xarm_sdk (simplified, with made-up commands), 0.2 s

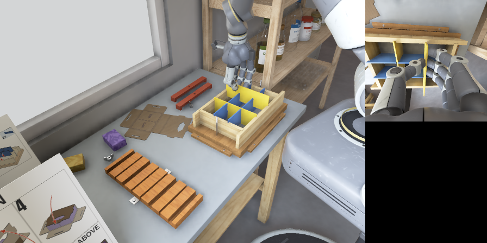R 543 -59 124, 3 -8 -100, 27 -96 8, 0, tips 0 -12 175, 30 10 178, 0 10 178, -30 10 178. Camera -114 569 675, 67 -39 -62, -55 -84 -6
arm.set_servo_cartesian([542.5, -58.8, 124.5, 175.2, -0.2, 15.8])
arm.set_gripper_position(0)
arm.move_thumb(0.0, -11.7, 175.1)
arm.move_index(30.3, 10.0, 177.6)
arm.move_middle(0.0, 9.9, 177.5)
arm.move_ring(-30.3, 9.6, 178.0)

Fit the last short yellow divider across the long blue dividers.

arm.set_servo_cartesian([542.6, -58.8, 115.4, 175.2, -0.1, 15.8])
arm.move_thumb(0.0, 4.3, 167.9)
arm.move_index(30.3, 0.1, 173.6)
arm.move_middle(0.0, 1.2, 174.0)
arm.move_ring(-30.3, -0.2, 174.3)
